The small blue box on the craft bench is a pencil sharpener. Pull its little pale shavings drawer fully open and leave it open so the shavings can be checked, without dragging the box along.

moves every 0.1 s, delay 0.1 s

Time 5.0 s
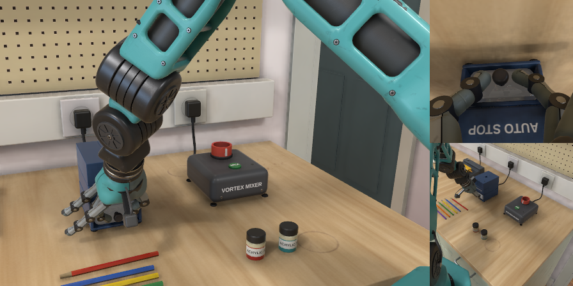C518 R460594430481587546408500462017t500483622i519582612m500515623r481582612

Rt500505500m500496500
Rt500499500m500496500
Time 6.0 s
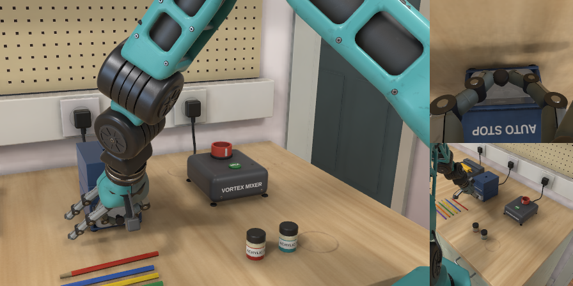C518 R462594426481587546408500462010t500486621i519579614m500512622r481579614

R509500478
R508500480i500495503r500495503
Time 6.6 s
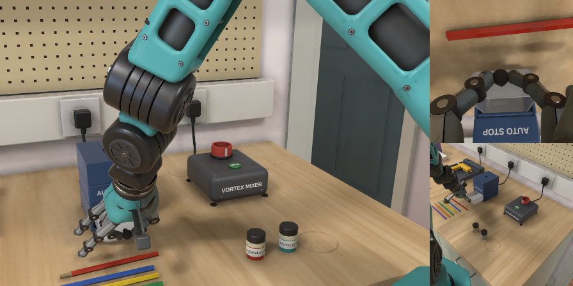C518 R467594414481587546408500462010t500486621i519570620m500511622r481570620

hold
hold
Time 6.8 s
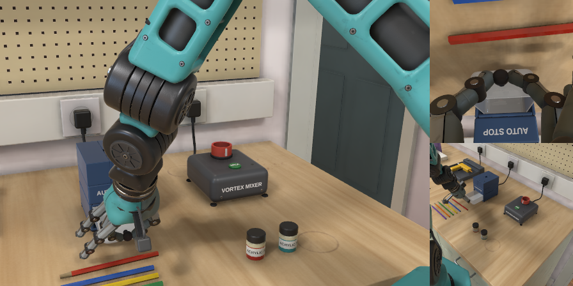C518 R467594414481587546408500462010t500486621i519569621m500511622r481569621

R500500498
R501500496
R501500496
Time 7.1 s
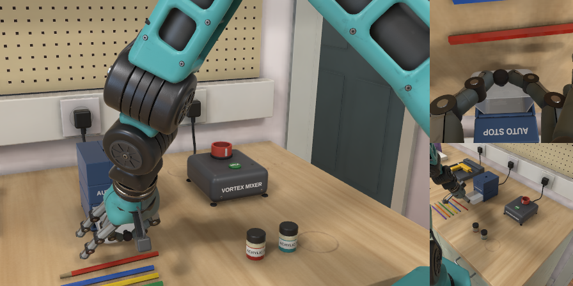C518 R467594413481587546408500462010t500486621i519569621m500511622r481569621

R501500497
R501500497
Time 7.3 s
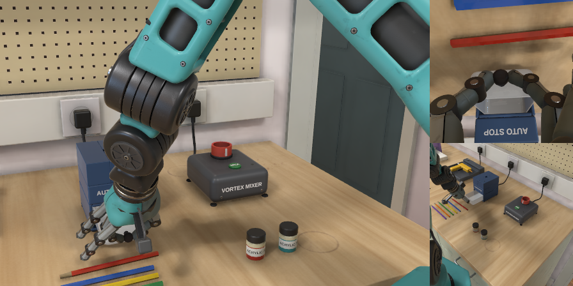C518 R468594412481587546408500462010t500486621i519569621m500511622r481569621

R501500497
R501500497
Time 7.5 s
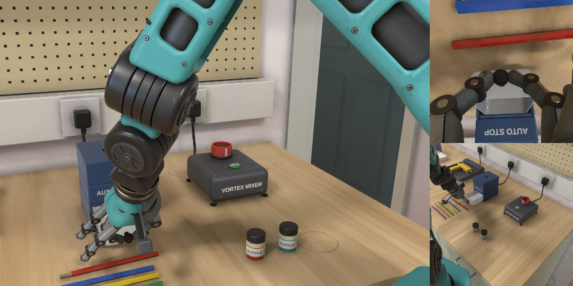C518 R468594412481587546408500462010t500486621i519569621m500511622r481569621

hold
R500500498
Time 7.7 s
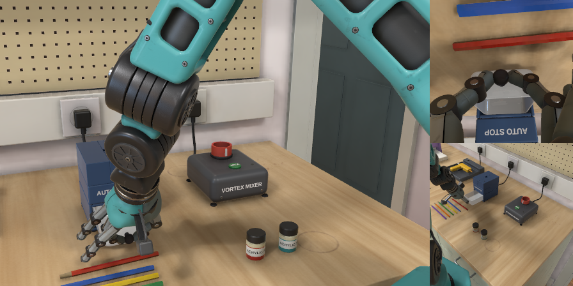C518 R468594411481587546408500462010t500486621i519569621m500511622r481569621

R500500498
R500500500
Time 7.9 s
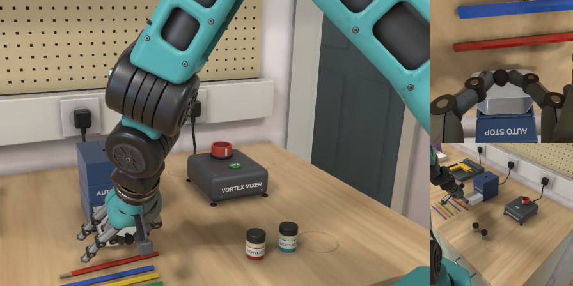C518 R468594411481587546408500462010t500486621i519569621m500511622r481569621

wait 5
Rt500513495m500482492
R500500499t500506498m500491497
R500499499t500499500m500499500
R500499499m500501500
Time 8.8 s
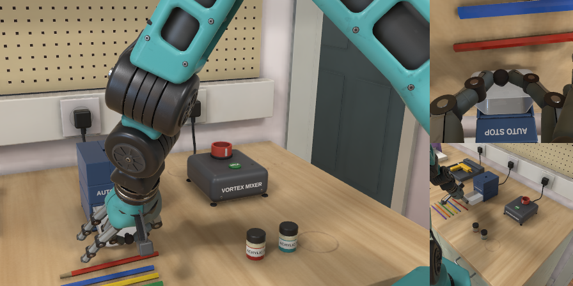C518 R468594411481587546408500462011t500486622i519569621m500512623r481569621

R500498498
R502494496t500500499m500501499
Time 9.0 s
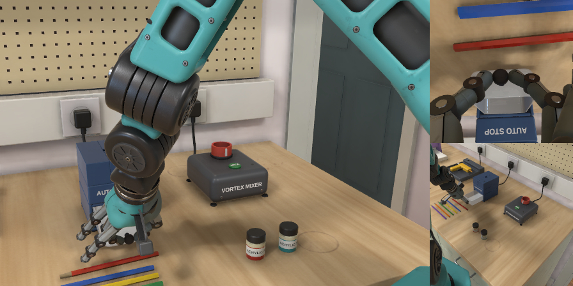C518 R468593411481587546408500462014t500484622i519569621m500513623r481569621

R504489492t500499500m500501500
R506480486t500495500i500502499m500506500r500502499
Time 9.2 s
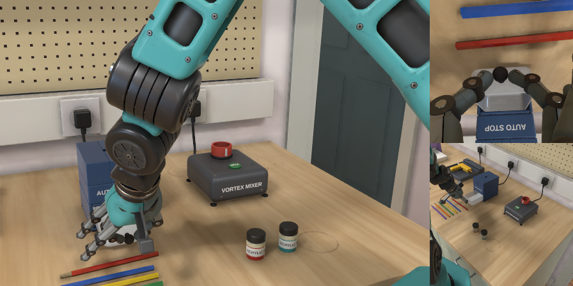C518 R469592410481587546408500462013t500485621i519569621m500513623r481569621

R508471480t500491500i500509494m500509500r500509494
R510467477t500488500i500510494m500512500r500510494
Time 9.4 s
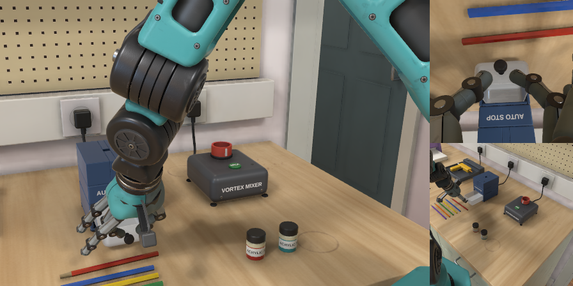C518 R471585404481587546408500462021t500481622i519571620m500517623r481571620

R510467478t500487500i500510493m500513500r500510493
R508475483t500489500i500510493m500512500r500510493
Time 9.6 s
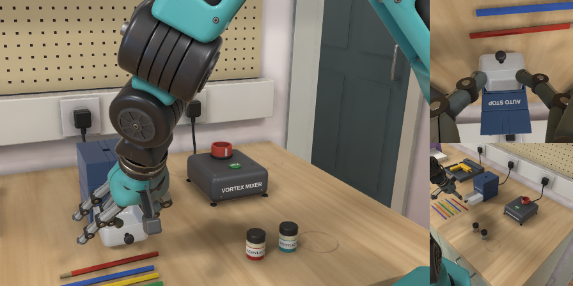C518 R472579401481587546408500462031t500477622i519577616m500522623r481577616

R505483489t500492500i500505496r500505496
R502492494
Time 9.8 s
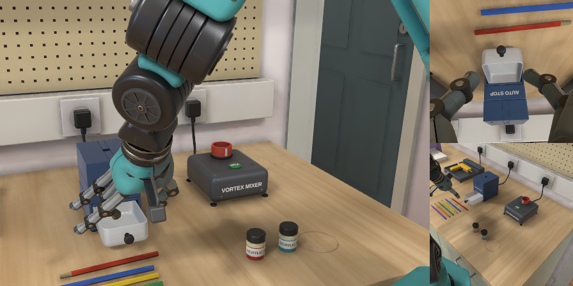C518 R474574397481587546408500462043t500470622i519580614m500529623r481580614

Ri500503497r500503497
Ri500503497r500503497
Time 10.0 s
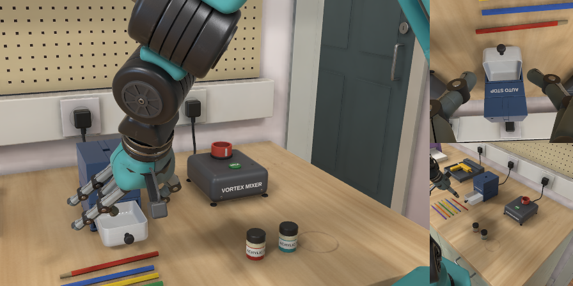C518 R474573396481587546408500462049t500468622i519583611m500532623r481583611

Ri500503497r500503497
Ri500502498r500502498
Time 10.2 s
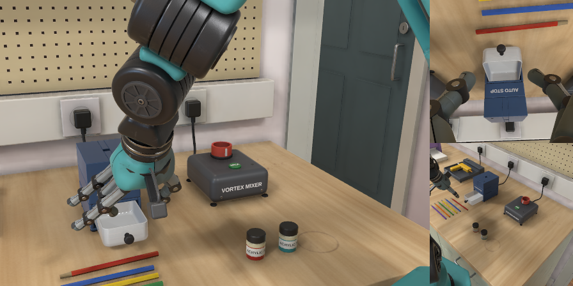C518 R474573396481587546408500462050t500467622i519582612m500532623r481582612

Ri500504496r500504496
hold
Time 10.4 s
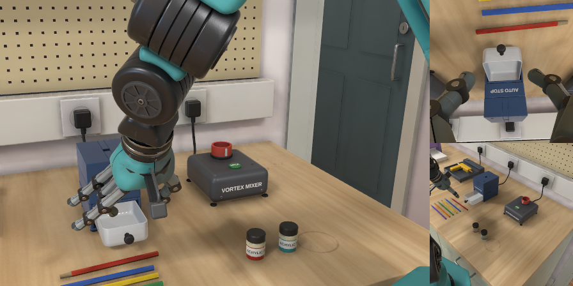C518 R474573396481587546408500462050t500467622i519582612m500532623r481582612

hold
hold
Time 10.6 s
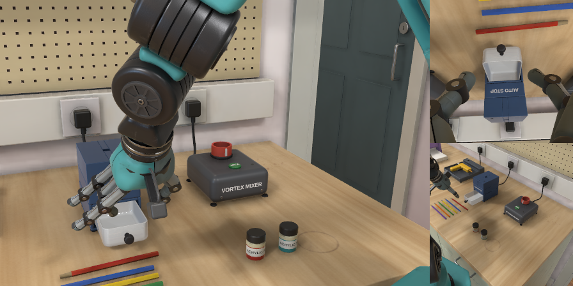C518 R474573396481587546408500462050t500467622i519582612m500532623r481582612

hold
hold
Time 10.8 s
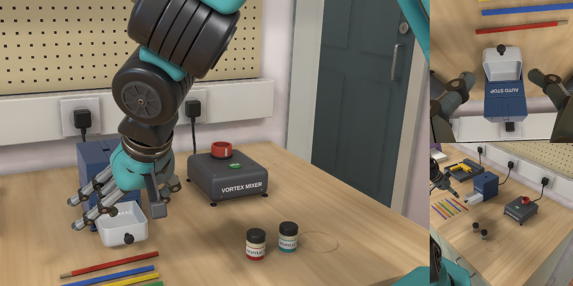C518 R474573396481587546408500462050t500467622i519582612m500532623r481582612

done
